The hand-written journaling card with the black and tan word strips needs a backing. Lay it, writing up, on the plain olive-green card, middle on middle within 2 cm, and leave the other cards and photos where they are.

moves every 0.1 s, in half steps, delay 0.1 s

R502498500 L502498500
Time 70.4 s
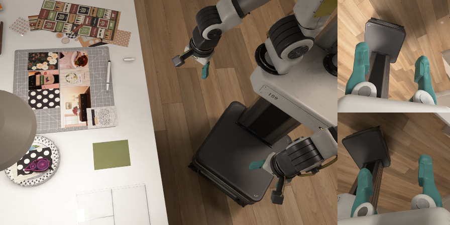C563 R548690381500600500419500559072e611593394 L598699301500600500419500559072e657602327

R488506497502496504500
R467516491503490510490
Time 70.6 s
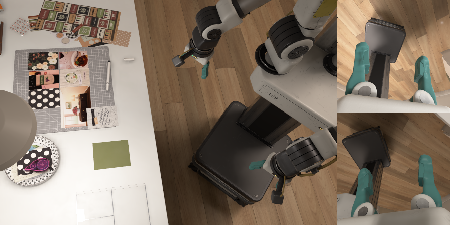C563 R547691380499600500419499558072e610593393 L598699301500600500419500559072e657602327

R441528482504482517500
R424536479504478522478
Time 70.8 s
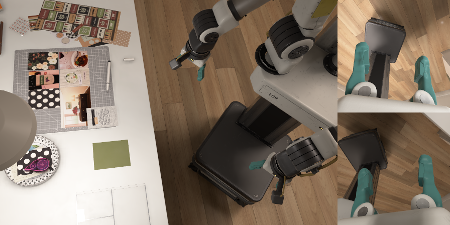C563 R541694379494600502416494554064e605594392 L598699301500600500419500559072e657602327

R414540476505474527500
R410542473505474529488
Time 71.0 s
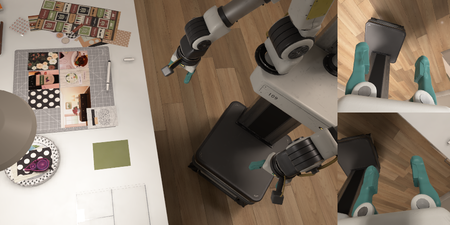C563 R532698376486599503412486546050e597595390 L598699301500600500419500559072e657602327

R410542473505474527500
R410542473505474529487
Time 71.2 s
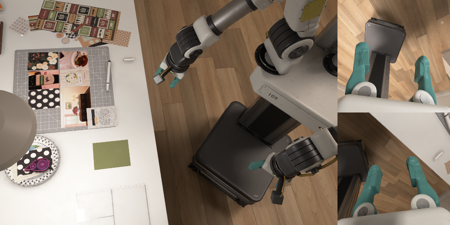C563 R523703373477597503410478538038e590598387 L598699301500600500419500559072e657602327

R408542473507472529500
R410540473507472529488
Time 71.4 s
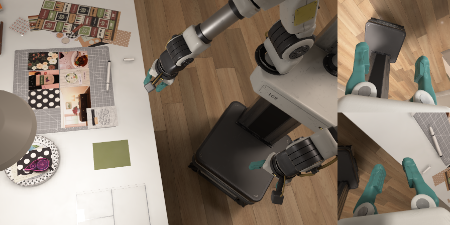C563 R516706371470595502409471531026e586600386 L598699301500600500419500559072e657602327

R410540473505472529500
R412540473505474529491
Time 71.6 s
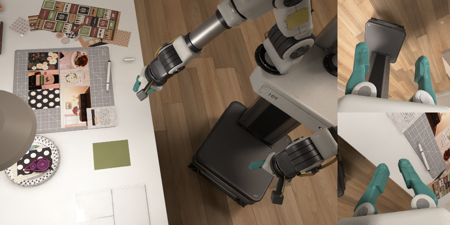C563 R507711368462592501410462521015e580604382 L598699301500600500419500559072e657602327

R410538471505474529500
R410538471507474529495
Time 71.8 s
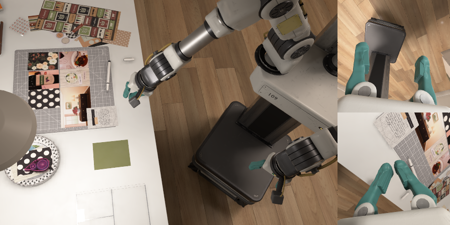C563 R497715365453588499412454513003e574609378 L598699301500600500419500559072e657602327

R410538473507474529500
R410540473507472527500
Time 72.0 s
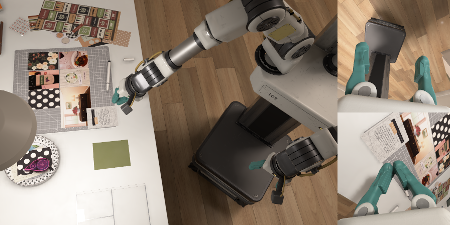C563 R488720362446584497416446504000e569615374 L598699301500600500419500559072e657602327

R424534477506476525500
R441526482504482520500
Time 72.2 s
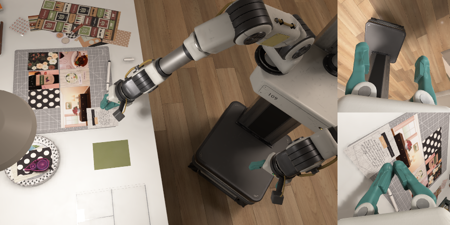C563 R477725359438578492422438493000e563626369 L598699301500600500419500559072e657602327

R465512487501488514500
R484502494
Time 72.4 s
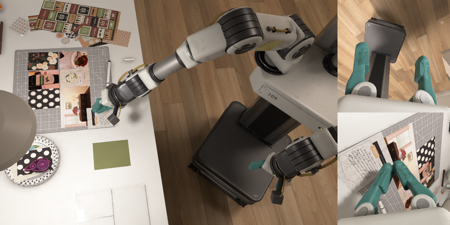C563 R473727358435576491425434490000e561629368 L598699301500600500419500559072e657602327

hold
hold
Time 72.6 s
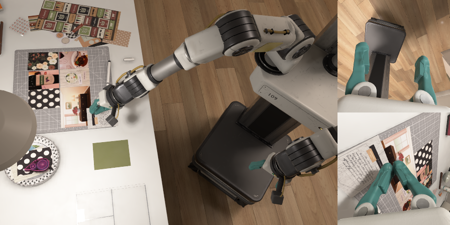C563 R472727357434575489426433489000e561631368 L598699301500600500419500559072e657602327

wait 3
R504496500
R504494500
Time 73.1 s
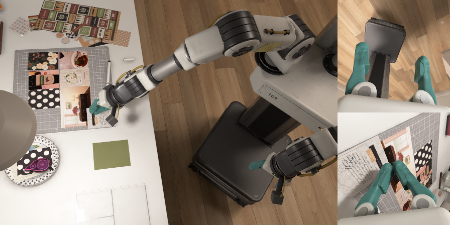C563 R472727357434574489426433489000e561631368 L598699301500600500419500559072e657602327

hold
hold
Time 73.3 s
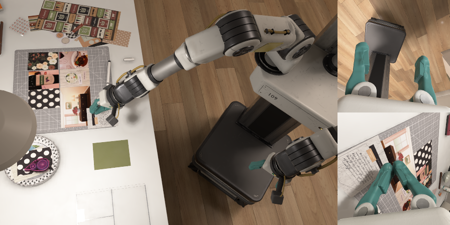C563 R472727357434574489427433489000e561631368 L598699301500600500419500559072e657602327

R504500500
R510512503
R516528504
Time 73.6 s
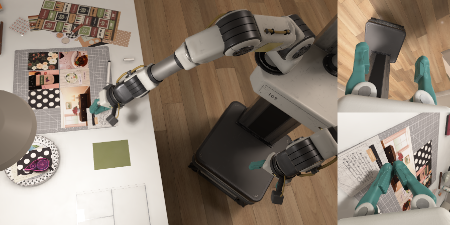C563 R473727357434574489427433489000e561631367 L598699301500600500419500559072e657602327

R518538504502502500500
R516538502
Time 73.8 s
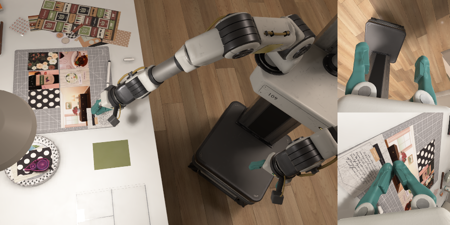C563 R474730358434574489426433489000e561632366 L598699301500600500419500559072e657602327

R512530501
R506522503
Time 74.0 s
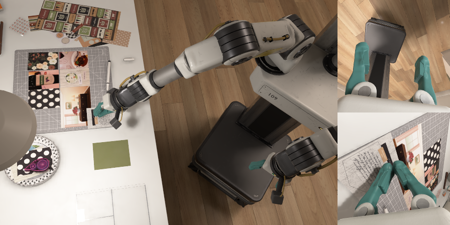C563 R475734358434575490426433489000e561636363 L598699301500600500419500559072e657602327

R504516502
R502510500
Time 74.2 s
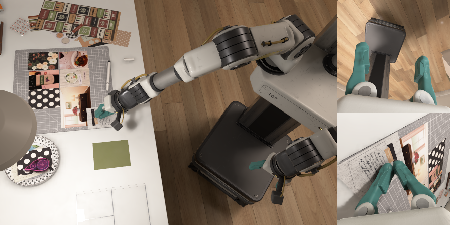C563 R476737358434575490426433489000e561638362 L598699301500600500419500559072e657602327

hold
R502500500
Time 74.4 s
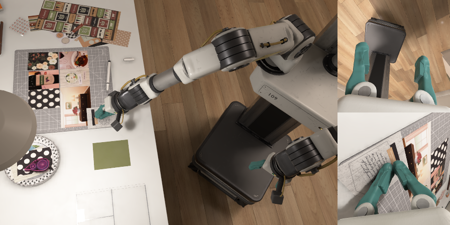C563 R476738358434574490426433489000e560639361 L598699301500600500419500559072e657602327

hold
hold
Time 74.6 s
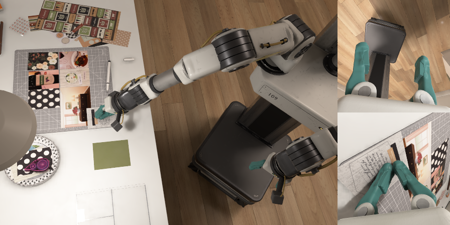C563 R476738358434574490426433489000e560639361 L598699301500600500419500559072e657602327

hold
R504498500
R512498501
R520498502
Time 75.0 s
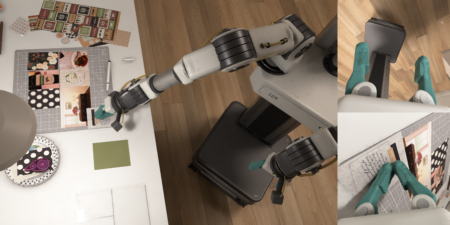C563 R476738358434574490426433489000e561639361 L598699301500600500419500559072e657602327

R524498504
R524500504
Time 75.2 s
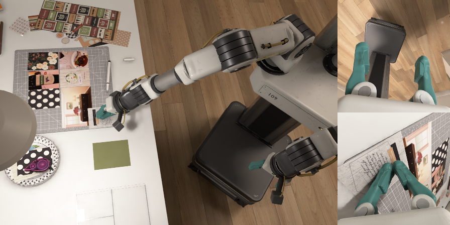C563 R478738358434574490426433489000e562638360 L598699301500600500419500559072e657602327

hold
R508500501
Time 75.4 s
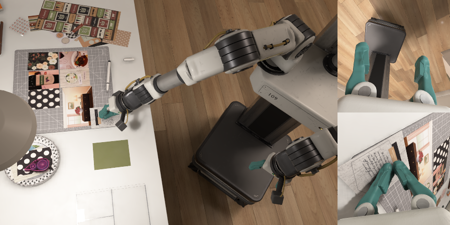C563 R480738359434574490427433489000e562638359 L598699301500600500419500559072e657602327

hold
hold
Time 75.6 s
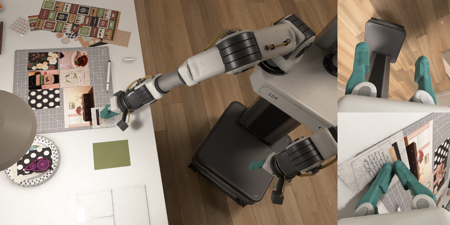C563 R480738359434574490427433489000e562637359 L598699301500600500419500559072e657602327

R508498501
R514498501
R520498502
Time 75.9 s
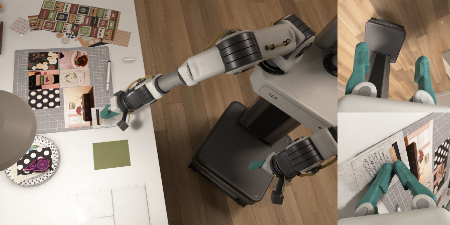C563 R480738359434574490426433489000e563637359 L598699301500600500419500559072e657602327

R522498502
R522498504
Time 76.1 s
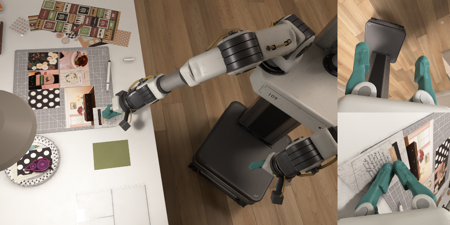C563 R482738359434574490426433489000e563637358 L598699301500600500419500559072e657602327

R522498502
R522498502
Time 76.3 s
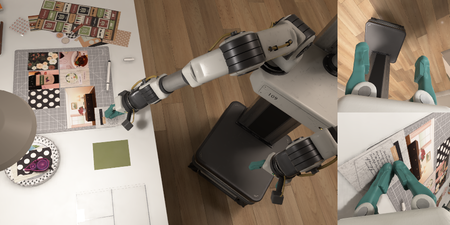C563 R485738359434574490426433489000e565636357 L598699301500600500419500559072e657602327

R522498504
hold
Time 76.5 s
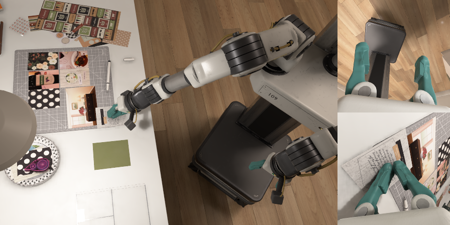C563 R486738360434574490426433489000e565635356 L598699301500600500419500559072e657602327

R508498501
hold
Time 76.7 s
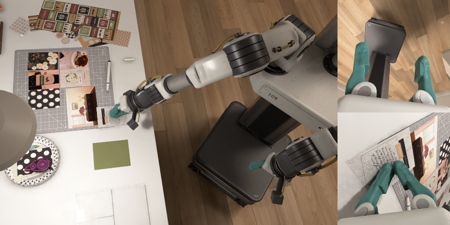C563 R488738360434574490426433489000e566635356 L598699301500600500419500559072e657602327

R502498500
hold
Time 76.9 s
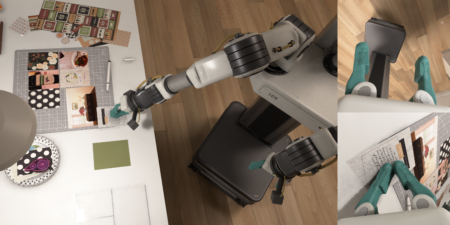C563 R488738360434574490426433489000e566635355 L598699301500600500419500559072e657602327

R494492499
R482484498
R476486498
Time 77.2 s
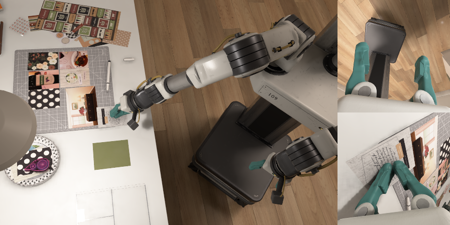C563 R487738360434574490426433489000e566635356 L598699301500600500419500559072e657602327

R478502498
R488512497
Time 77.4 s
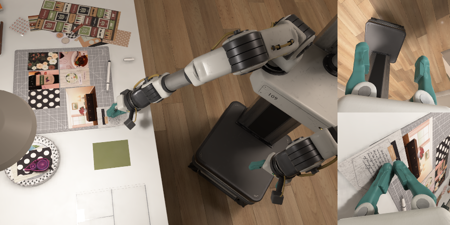C563 R484737359434574490426433489000e564635358 L598699301500600500419500559072e657602327

R496508498
R508500501
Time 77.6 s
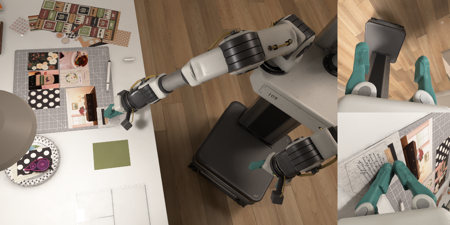C563 R483738359434575491426433489000e564636358 L598699301500600500419500559072e657602327

R518498502
R522498504
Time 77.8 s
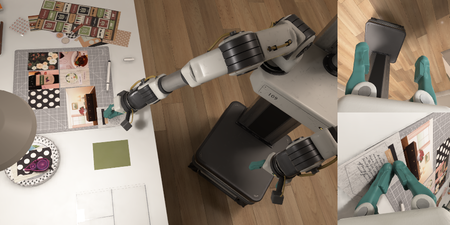C563 R484738359434574490426433489000e564636357 L598699301500600500419500559072e657602327

hold
hold
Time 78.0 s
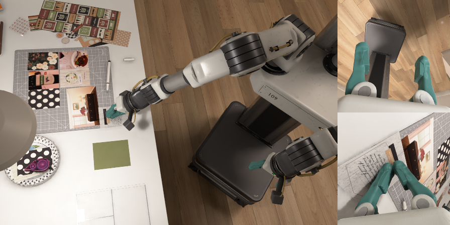C563 R485738359434574490426433489000e565636357 L598699301500600500419500559072e657602327

hold
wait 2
R514488501
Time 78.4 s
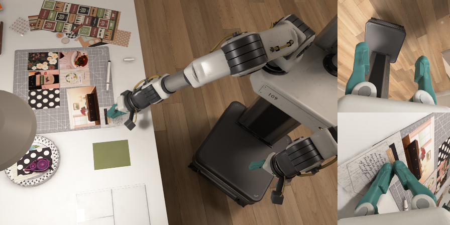C563 R486738360434574490426433489000e565636356 L598699301500600500419500559072e657602327

R528482503
R544486504
